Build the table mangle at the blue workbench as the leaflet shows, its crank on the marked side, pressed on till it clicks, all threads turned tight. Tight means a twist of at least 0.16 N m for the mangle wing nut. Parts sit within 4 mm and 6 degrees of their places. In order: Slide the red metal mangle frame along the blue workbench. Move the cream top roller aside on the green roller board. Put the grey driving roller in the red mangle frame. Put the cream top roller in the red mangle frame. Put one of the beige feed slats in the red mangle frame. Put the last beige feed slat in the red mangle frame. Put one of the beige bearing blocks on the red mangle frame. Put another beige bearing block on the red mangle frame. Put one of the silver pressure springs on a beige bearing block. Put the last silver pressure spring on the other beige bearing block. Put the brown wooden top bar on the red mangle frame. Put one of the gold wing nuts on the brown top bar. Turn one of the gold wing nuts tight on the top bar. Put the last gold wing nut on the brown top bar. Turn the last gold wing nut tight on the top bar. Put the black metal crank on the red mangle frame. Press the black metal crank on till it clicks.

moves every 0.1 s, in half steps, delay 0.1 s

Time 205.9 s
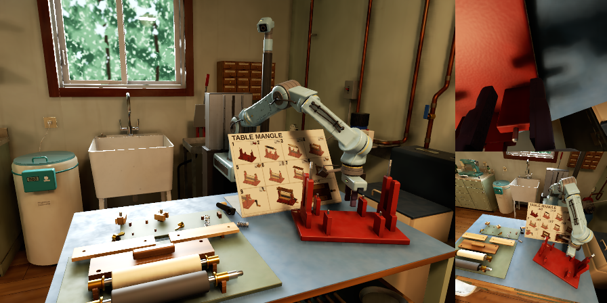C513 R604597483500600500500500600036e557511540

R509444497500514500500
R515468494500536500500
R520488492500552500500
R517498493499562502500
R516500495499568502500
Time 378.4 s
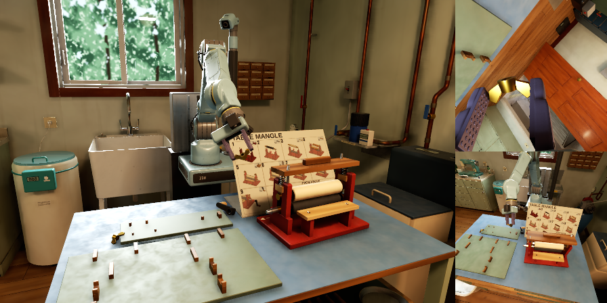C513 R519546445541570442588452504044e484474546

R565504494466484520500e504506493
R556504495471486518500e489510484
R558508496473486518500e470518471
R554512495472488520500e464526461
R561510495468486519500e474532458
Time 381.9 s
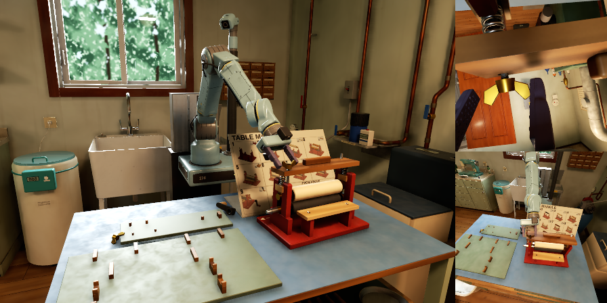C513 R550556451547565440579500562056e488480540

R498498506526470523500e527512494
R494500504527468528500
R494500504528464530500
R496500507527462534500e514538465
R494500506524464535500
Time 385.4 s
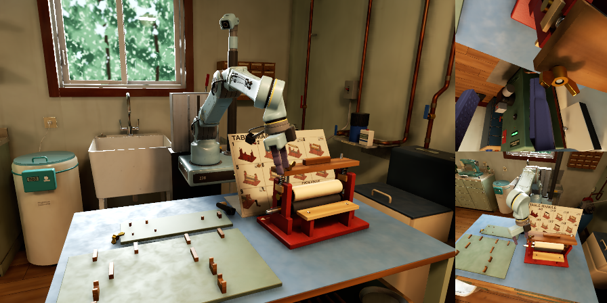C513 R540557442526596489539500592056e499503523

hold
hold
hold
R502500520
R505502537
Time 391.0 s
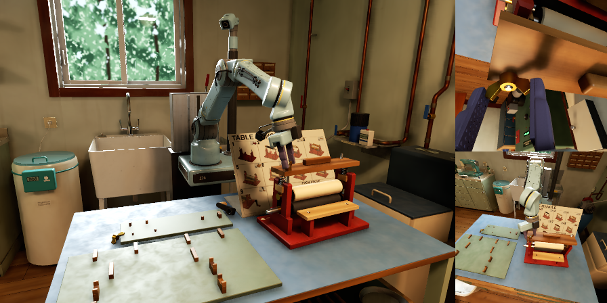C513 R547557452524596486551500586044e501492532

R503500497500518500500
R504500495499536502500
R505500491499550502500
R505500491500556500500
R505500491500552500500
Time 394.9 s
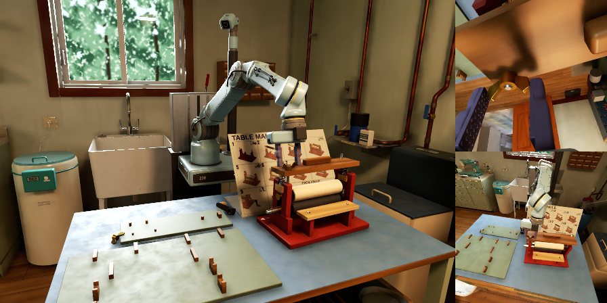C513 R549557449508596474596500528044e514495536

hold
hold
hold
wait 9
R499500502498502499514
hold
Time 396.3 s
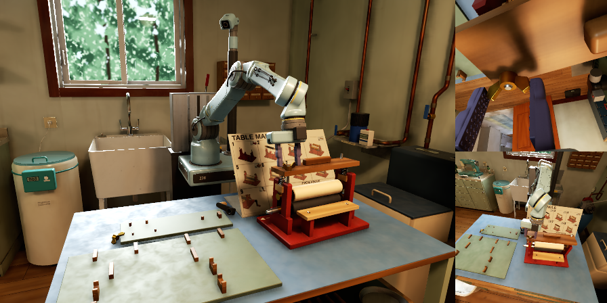C513 R549557449508596474596500528045e514495536

hold
R498500499
hold
R502500501
R503492503
R500478506
R487470508503506499507
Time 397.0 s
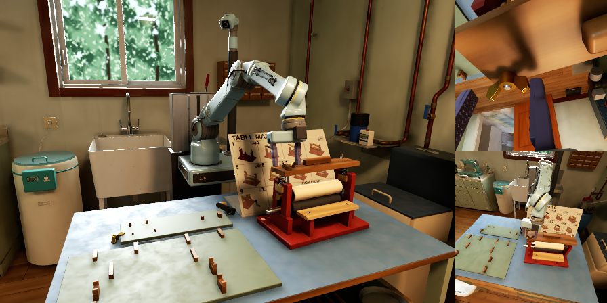C513 R550556449508596473596500527058e514494537

R465472505506520496500
R441484499509534490500e482486503
R426492494513548485500
R418498492516558484500
R416500491517560487500
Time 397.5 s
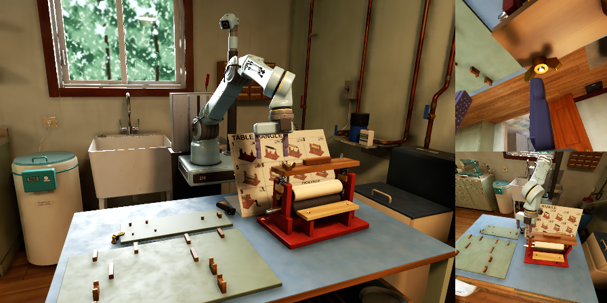C513 R538551449509597478600492503065e510491538

R416500491516558489500
R416500491516560489500
R416500491516560489500
R416500491518560491500
R418500492517558493500
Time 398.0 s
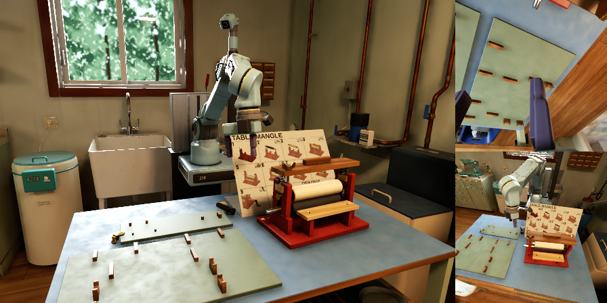C513 R515551447510599488583485447065e502491533

R416502491519560494500
R418502492519560494500
R416500491518560496500
R416500491518560497500
R416500491517560499500
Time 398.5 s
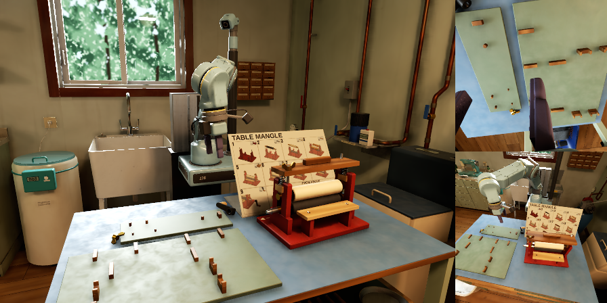C513 R493551444512599499540494409065e492496526

R415502491519560500500
R416500491519560500500
R416500491520560502500
R418500494520558504500
R427502499518552504500
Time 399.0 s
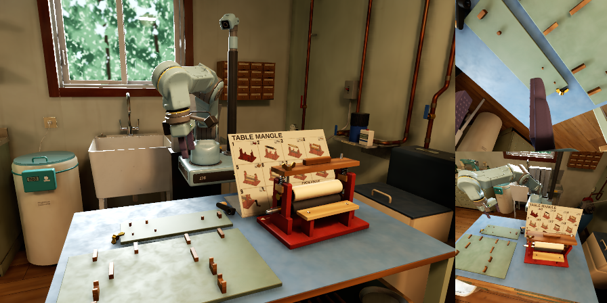C513 R470550442514599509483511402065e479507517

R445502507512540502500
R467500510508524503500
R487498506504510501500
hold
R498502499500500500500
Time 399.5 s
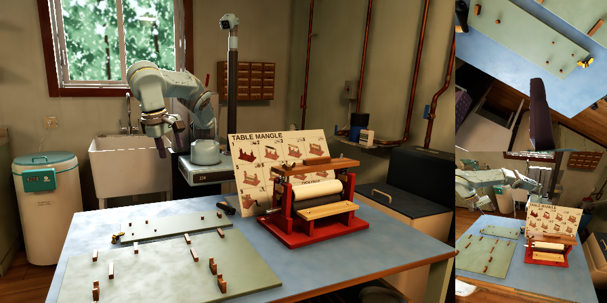C513 R457550442515598515453520414065e469513513

R500500500
B500496500
B501485500
B501469501
B500458501
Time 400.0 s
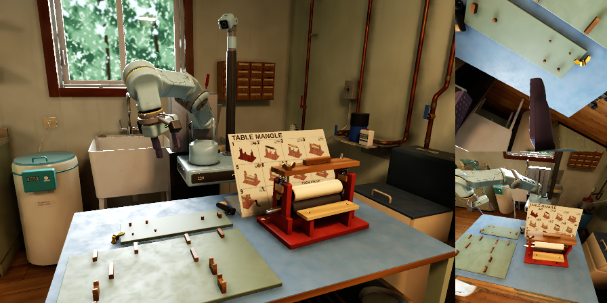C513 R454550441515598514453520414065e467513512

B500453501
B500458501
B500471501
B500488500
hold
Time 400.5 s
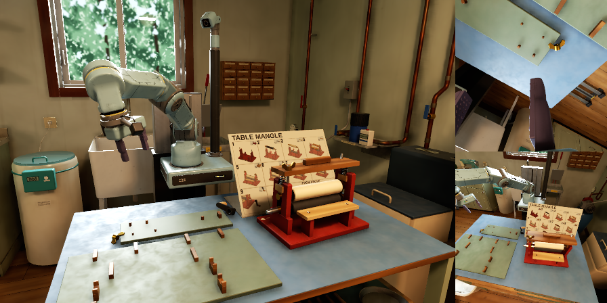C513 R434551434515598515453520414065e447513505

hold
hold
hold
hold
R493520496
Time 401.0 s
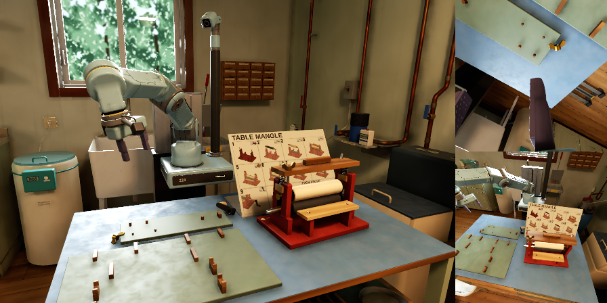C513 R435551434515598515453520414065e447513505

R485544489
R477572486
R474586489
R471598492499502502500
R470602494
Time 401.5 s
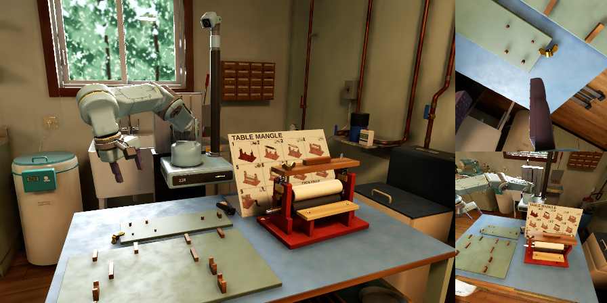C513 R430567431515598515453520414065e445519502

R472600495
R472598497
R475586498
R480574498
R484560497
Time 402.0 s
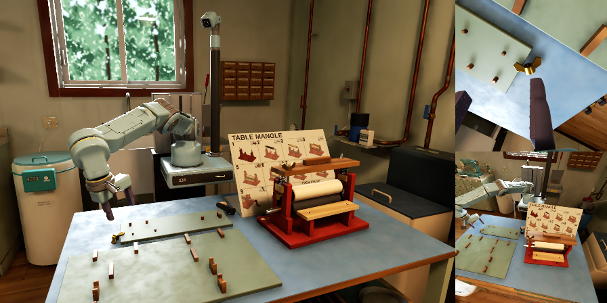C513 R423593430514598515453520414065e443530499

R490542499
R496522501
R498506499
hold
hold
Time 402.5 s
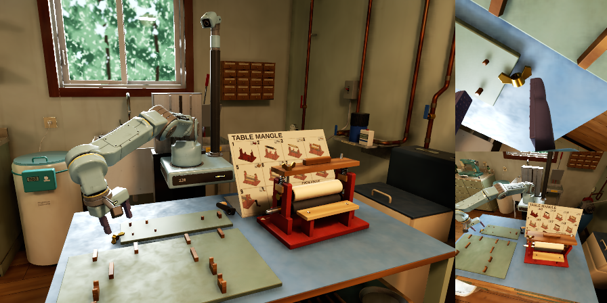C513 R421601430514598514453520414065e441536497

hold
hold
R502500501
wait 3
R498516506502498501492
R496532511501496503500
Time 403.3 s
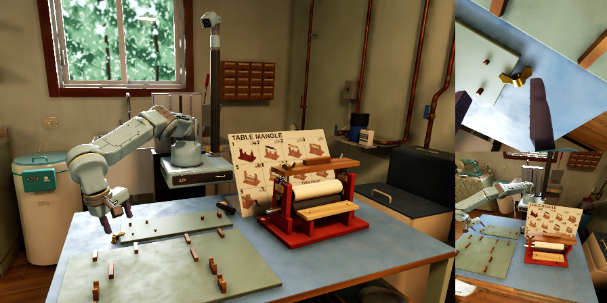C513 R421601430514598515453520414065e442535497

R496538511
R497532508
R500528506502498501500
R503526505
R504522506500500500500
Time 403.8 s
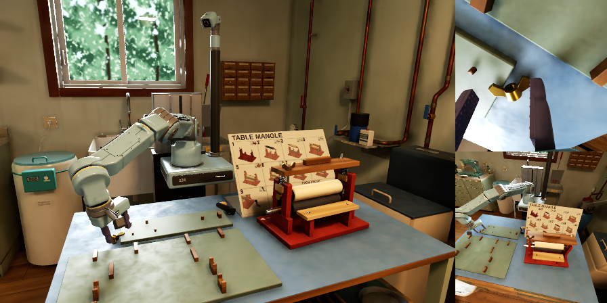C513 R421610432513598516455520413057e443537497

R504516508
R503508505
hold
R500504500
R500504500500500500460
R500504500500500500460
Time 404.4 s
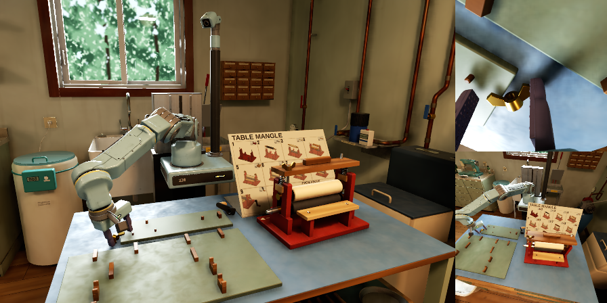C513 R421612433513598516455520413057e444537497

R500504500500500500460
R500504500500500500460
R500504500500500500490
R500504500500500500490
R500504500501500498490
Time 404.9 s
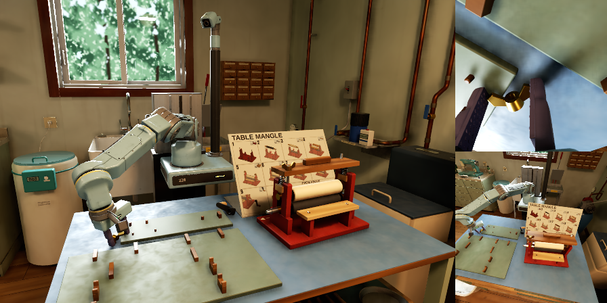C513 R421612433512598515455519413044e445537497

hold
hold
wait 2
R500496500
R500488500
R500480500
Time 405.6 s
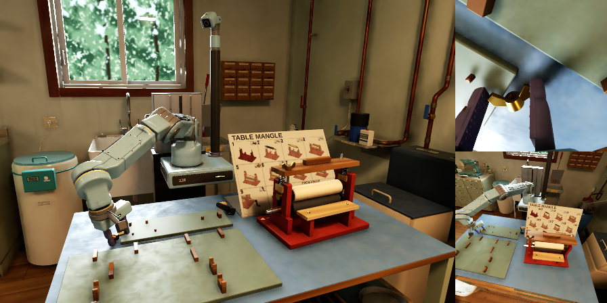C513 R421612433513598516455520413044e444537497

R500482500
R498490499
R498496499
hold
hold
R500482500
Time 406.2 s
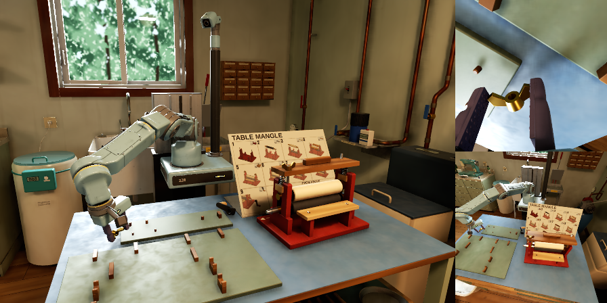C513 R421609433513598516455520413044e444535497

R502462501
R508442503
R513432504
R523416506
R531402508
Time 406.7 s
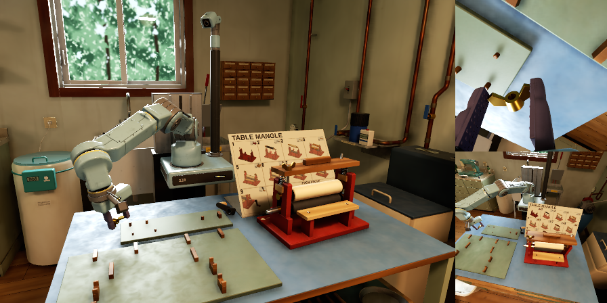C513 R423598434513598515455520413044e446528499

R537388510
R538384513502500501500
R538384513
R537390510
R527416507
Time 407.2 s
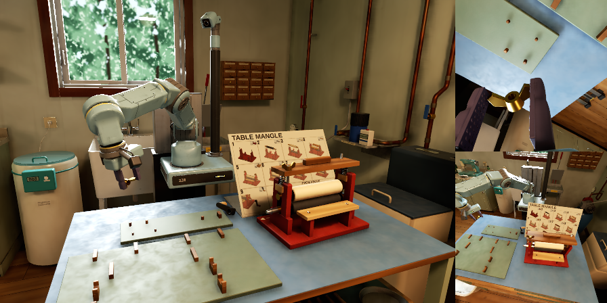C513 R432568437513598516455520413044e452511506

R518444504
R509472503
hold
hold
hold
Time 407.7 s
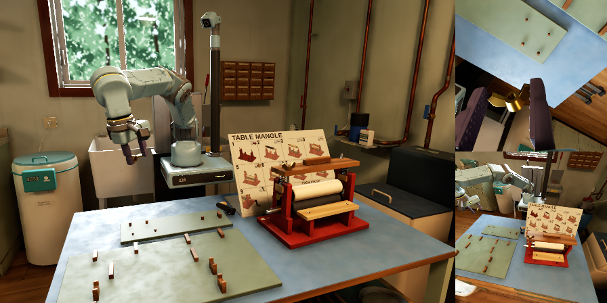C513 R436554438513598516454520413044e452506508

hold
hold
B500504500
B500513500
B500526500
B500539500
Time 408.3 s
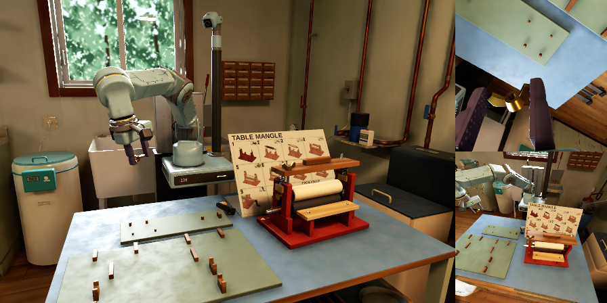C513 R439555439513598516454520413044e454506509

B500549500
B500556499
B500559499
B499560499
B499556500
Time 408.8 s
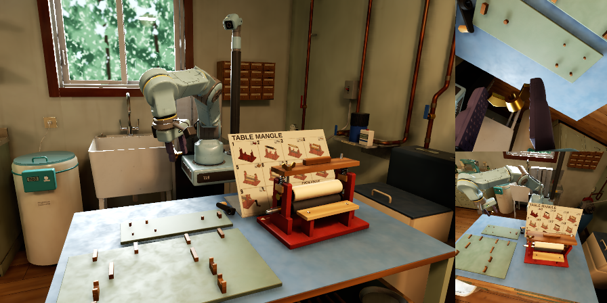C513 R466554449513598516454520413044e479506518

B500548500
B500538500
B500527500
B500514500
hold
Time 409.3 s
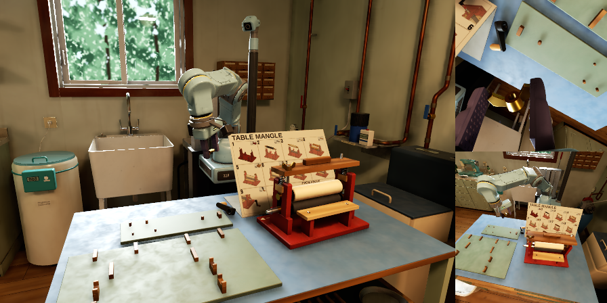C513 R487554457512598516454520413044e502506527

hold
hold
hold
hold
hold
R509500503495484503500
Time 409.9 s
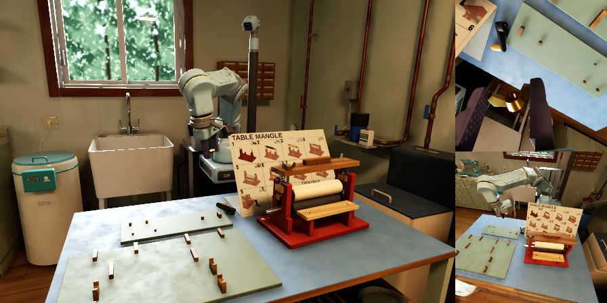C513 R486554457513598516454520413044e503506527

R520500504489466507500
R537498510485452512500
R548500514484442516500
R554500516486438516500
R556500516489438520500
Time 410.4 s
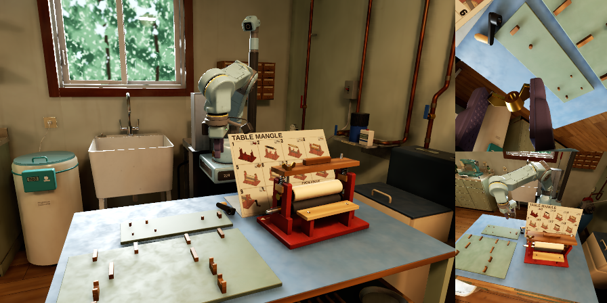C513 R495555459499600507491507401044e513498533

R554500516491438520500
R556498516493438521500
R554498516496440524500
R554498514498440525500
R554498516502442526500
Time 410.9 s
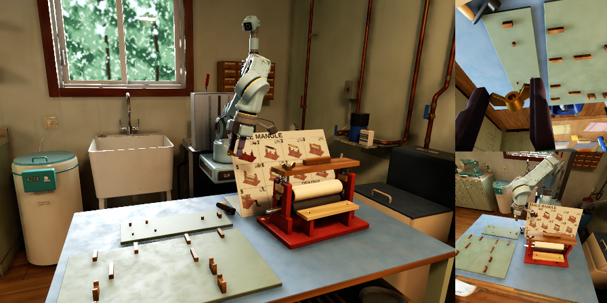C513 R510555464479598494547504412044e526488545

R552498515503442528500
R554498514504442531500
R554498514507444530500
R554498516510444533500
R552498515512446533500
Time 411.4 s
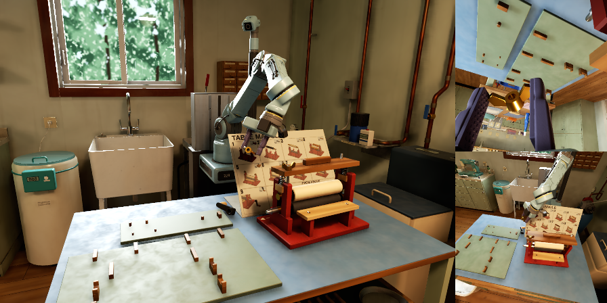C513 R524554468460590481582525449044e538484555

R556498516515448537500
R554498516517450537500
R554498514519450538500
R554496516519452538500
R554496516521454539500
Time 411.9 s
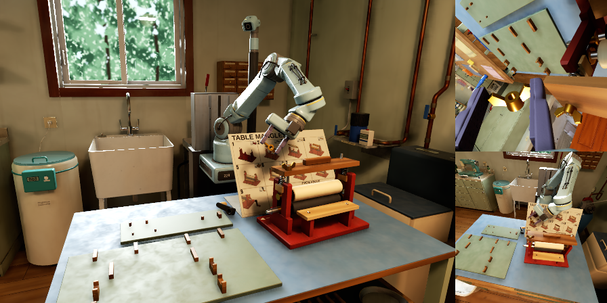C513 R539553472443576469581559498044e549486562

R554496516524456542500
R554496514525458544500
R556496514525462544500
R554496516528464543500
R552496515531466546500
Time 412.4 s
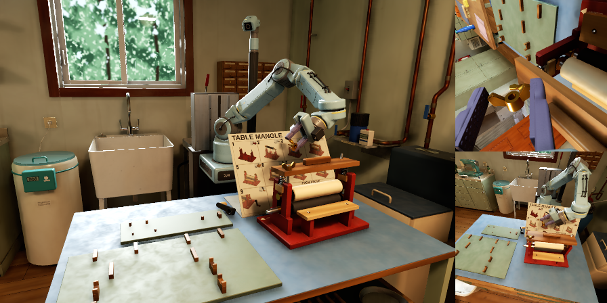C513 R554552477430558459544581540044e561491567

R554496516532466549500
R554496516532470549500
R554496516533472547500
R554496516532476549500
R556496516536478552500
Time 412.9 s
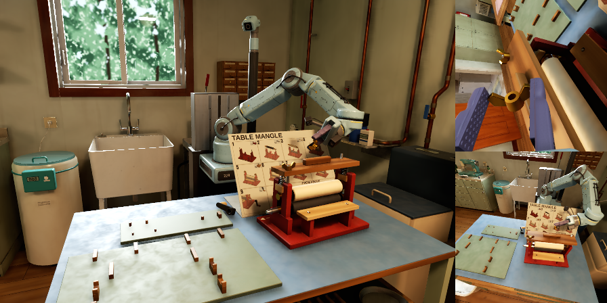C513 R569551481421538452492572569044e572500572

R556496514536480552500
R554494514536484550500
R556494516537486552500
R556496516537488552500
R554496516536492550500
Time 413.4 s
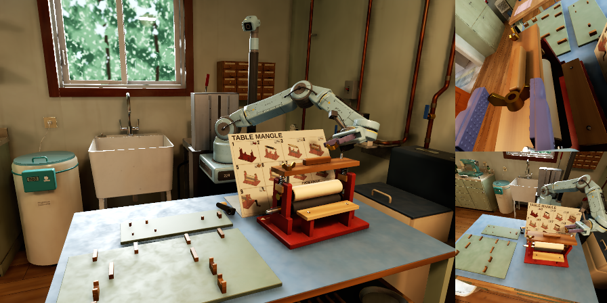C513 R584549486416514447453531582044e583513576

R542496512529496541500
R531498508522496530500
R515498505511498516500
hold
R500500500
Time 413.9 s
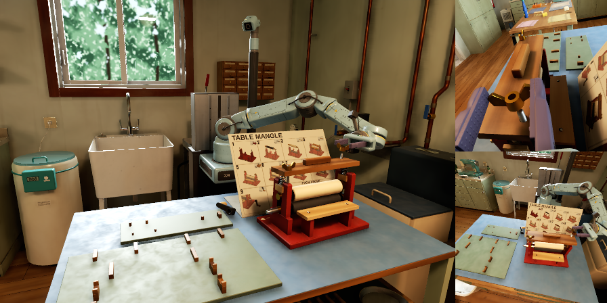C513 R592549489416500445445500584044e588524578

hold
hold
R498504499499500497500
R500508500496500494500
R500512500497500495500
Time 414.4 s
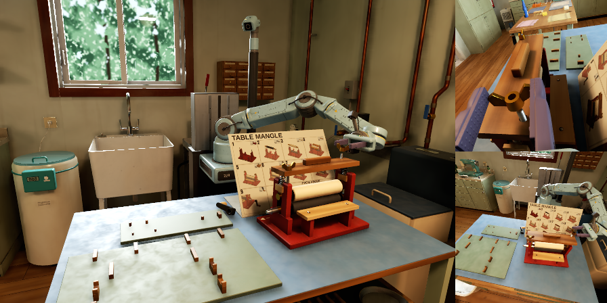C513 R592549489416501445445502584044e588524578

R500516500
R500518500
R500516500
R501512498
hold
